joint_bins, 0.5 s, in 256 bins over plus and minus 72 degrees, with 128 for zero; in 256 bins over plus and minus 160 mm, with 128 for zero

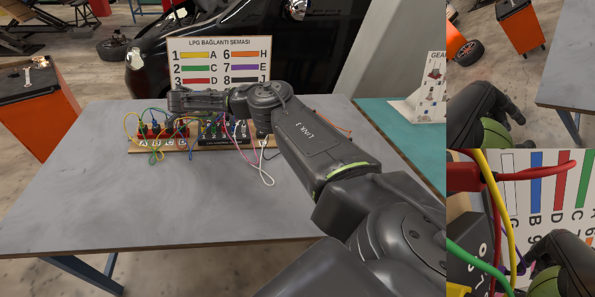R joints 86 23 -108 51 38 -83 46, 653 -383 915, -24 -72 -65, 94 -35 5, 12, tips 16 27 125, 15 66 125, 6 44 74, -10 41 66, -22 39 59. L joints 81 94 -67 127 78 -69 50, 401 364 1036, 3 -16 -99, -98 -18 0, 11, tips 15 -28 124, 15 -66 125, 6 -43 75, -10 -40 66, -22 -39 59. Torso joints 405. Base. Head -33 45. Camera 91 -43 1376, 59 -38 -71, -54 -84 0

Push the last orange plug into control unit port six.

136 122 133 125 130 120 120 33 128 128 128 128 128 128 128 128 128 128 128 128 128 128 128 128 128 128 128 128 128 128 30 128 128 128 128 128 128 128 128 128 128 128 128 128 128 128 128 128 128 128 128 128
